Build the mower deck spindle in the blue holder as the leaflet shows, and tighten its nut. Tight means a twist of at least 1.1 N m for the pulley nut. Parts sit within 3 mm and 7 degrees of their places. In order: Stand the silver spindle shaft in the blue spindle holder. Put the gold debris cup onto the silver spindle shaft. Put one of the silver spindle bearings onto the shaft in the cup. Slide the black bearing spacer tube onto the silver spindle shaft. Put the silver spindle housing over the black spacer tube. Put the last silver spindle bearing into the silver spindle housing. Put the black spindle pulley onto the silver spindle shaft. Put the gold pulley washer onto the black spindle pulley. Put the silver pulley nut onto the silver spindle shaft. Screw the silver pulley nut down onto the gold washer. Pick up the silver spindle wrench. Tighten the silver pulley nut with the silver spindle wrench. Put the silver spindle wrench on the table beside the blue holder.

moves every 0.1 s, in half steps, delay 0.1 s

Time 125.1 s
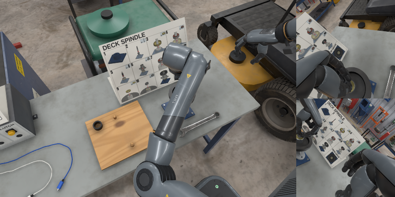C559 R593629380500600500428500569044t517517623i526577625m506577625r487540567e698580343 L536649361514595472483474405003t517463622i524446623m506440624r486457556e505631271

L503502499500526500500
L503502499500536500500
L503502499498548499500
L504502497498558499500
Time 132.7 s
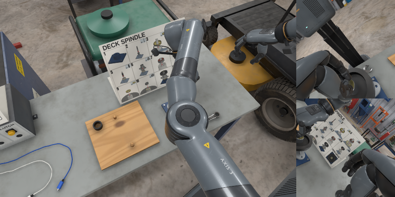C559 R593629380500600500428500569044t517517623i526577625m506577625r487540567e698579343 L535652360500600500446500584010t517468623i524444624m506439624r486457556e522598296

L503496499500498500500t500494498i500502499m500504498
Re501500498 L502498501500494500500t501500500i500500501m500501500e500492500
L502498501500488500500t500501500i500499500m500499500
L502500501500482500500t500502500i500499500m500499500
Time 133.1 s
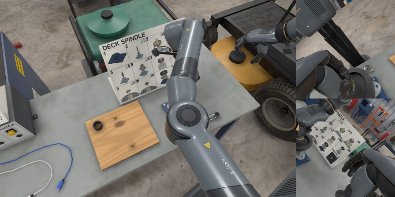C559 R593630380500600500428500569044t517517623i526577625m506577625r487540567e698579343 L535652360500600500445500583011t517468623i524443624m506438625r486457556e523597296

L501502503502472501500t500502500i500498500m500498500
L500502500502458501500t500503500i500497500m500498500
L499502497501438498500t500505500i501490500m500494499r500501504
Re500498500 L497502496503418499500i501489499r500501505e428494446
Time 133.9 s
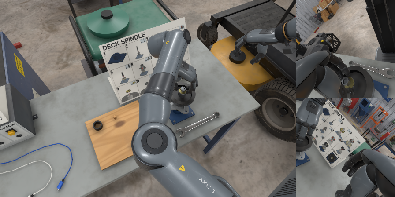C559 R593629380500600500428500569044t517517623i526577625m506577625r487540567e698579343 L535652360499600500400499509028t517475623i526429624m506431625r487459563e502596280

L501500498503404499500
L501500498503406499500e470452433
L500498500504412500500
L500498500504424500500e500430467
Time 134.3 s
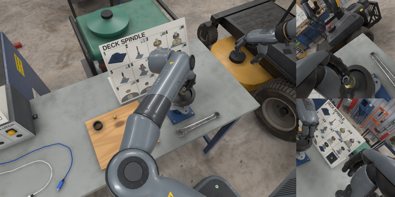C559 R593630380500600500428500569044t517517623i526577625m506577625r487540567e698579343 L535652360499600498419498441027t517475623i526431624m506432625r487460566e493587264

L500498500503434499500
L499498502502436501500
L502502501502436501500e498494490
L503502499503436499500e485538490
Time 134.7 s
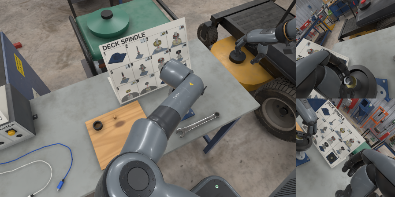C559 R594629380500600500428500569044t517517623i526577625m506577625r487540567e698579343 L535651360500600499461499408027t517475623i526431624m506432625r487460566e494575259

L500502500503430499500e486554502
L499500502502416501500
L503500504502406501500
L506500505504404502500e529504560
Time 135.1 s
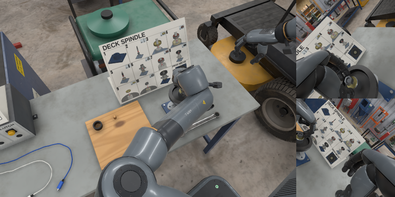C559 R593629379500600500428500569044t517517623i526577625m506577625r487540567e698579343 L535652360501600499516499401027t517475623i525431624m506432625r487460566e492583260

L506498505503404504500e538500569
L503498504501404503500e548504576
L501500503499410502500
L499498502499428502500e547492556
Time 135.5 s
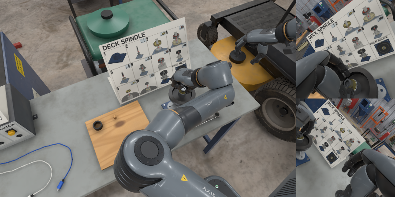C559 R594629380500600500428500569044t517517623i526577625m506577625r487540567e698579343 L536652361501600501578500437027t517475623i525431624m506432625r487460566e499584274

L502498501499452502500
L503498499499476502500
hold
hold
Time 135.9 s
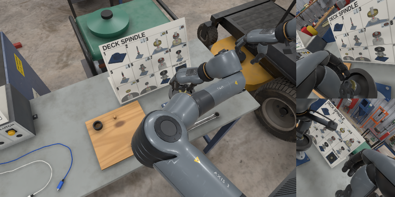C559 R594629380500600500428500569044t517517623i526577625m506577625r487540567e698579343 L536652361500600500596500472027t517475623i525432624m506432625r487460566e506584283

hold
L498502499500506500500t500496500i500503500m500505500
L500500500500510500500
L500500500500512500500i500504500m500505500
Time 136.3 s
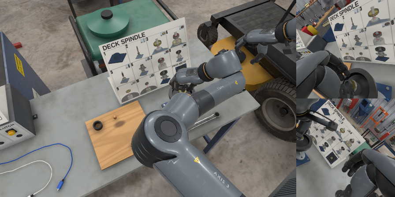C559 R593629380500600500428500569044t517517623i526577625m506577625r487540567e698579343 L536652361500600500595500470025t517475623i525432624m506433625r487460566e506584282

L498500499500512500500t500502500i500504500m500505500
L499500497500512500500m500505500
L499500497498514499500i500504500m500505500
L498500499498518499500i500504500m500505500e491490487
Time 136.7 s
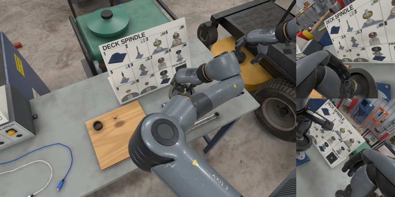C559 R593629380500600500428500569044t517517623i526577625m506577625r487540567e698579343 L536652361500600500592500460019t517475623i525437624m506441625r487460566e504583280

L500500500500526500500i500504500m500505500
L501500498500542500500i500504500m500505500
L499502497498558499500i500504500m500500499
L500502496499566497500t500497500i500501500m500502499
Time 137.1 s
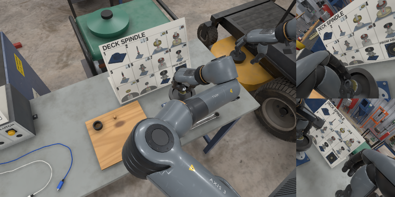C559 R593629380500600500428500569044t517517623i526577625m506577625r487540567e698579343 L536652361500600500582500442015t517475623i525441625m506445625r487460566e501582276

L500500496499568497500t501491498i500503498m500503498r500500499e470494448
L500500496500568500500t501485497i500506497m500506497r500500497
L501500498500568500500t501484496i499509497m500507497
L499500497499568497500i499511497r500500497
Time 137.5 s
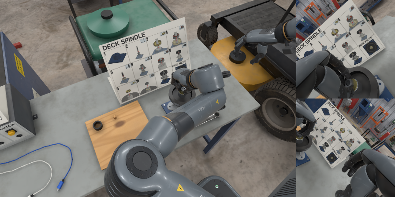C559 R593629380500600500428500569044t517517623i526577625m506577625r487540567e698579343 L536652360500600500537500407011t517472623i525439625m506448623r487460564e493582263

L498500499499568497500i499512496r500500497
L496500498498568499500i499513496r500500497e495482478
L497500496498570499500r500500497
L497500496498568499500
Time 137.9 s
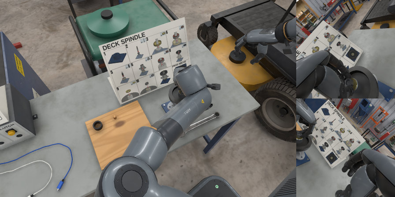C559 R593629380500600500428500569044t517517623i526577625m506577625r487540567e698579343 L535652360500600500492500400010t517471623i525440625m506450623r487460561e492580259

L496500498498568499500t501486496i499512496m500503499r500499497
L496500498498568499500
L499502497498568499500
L499502497496570498500r500499499
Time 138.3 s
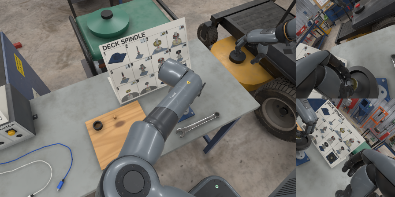C559 R594629380500600500428500569044t517517623i526577625m506577625r487540567e698579342 L535652360499600500443500418010t517471623i525440625m506449623r487459558e492581260

L499502497496570498500
L499502497496570498500
L499502497496570500500e527530555
L499502497497570501500
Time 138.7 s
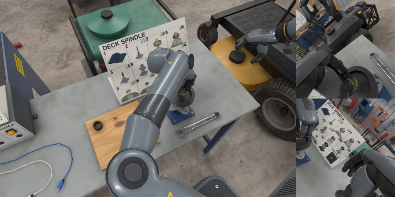C559 R594629380500600500428500569044t517517623i526577625m506577625r487540567e698579342 L535651360500600501409500458010t517471623i525440625m506449624r487458557e493591267

L497502496497570501500
L496502498496570500500
L496502498496570500500e553508565
L496502500497570501500
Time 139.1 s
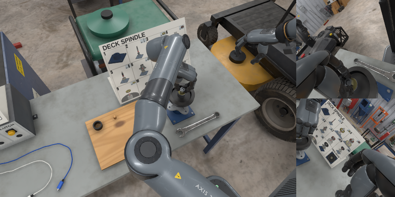C559 R594629380500600500428500569044t517517623i526577625m506577625r487540567e698579343 L536652360500600501400500509009t516471623i525439625m506449624r487458557e502596279

L497500501499568502500
L497500501496568503500
R498500499 L497500501496568503500
L497500501497564501500t503486497i499514495m500505498r500499499e561496540
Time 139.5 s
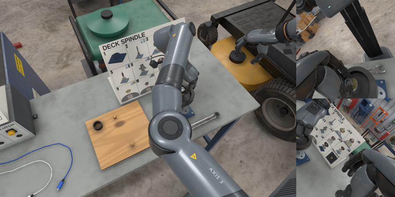C559 R594629380500600500428500569044t517517623i526577625m506577625r487540567e698579343 L536652360500600501419500558009t516470623i525440625m506449624r487458557e514597291

L497500501499554502500
L497500501499532502500
hold
hold
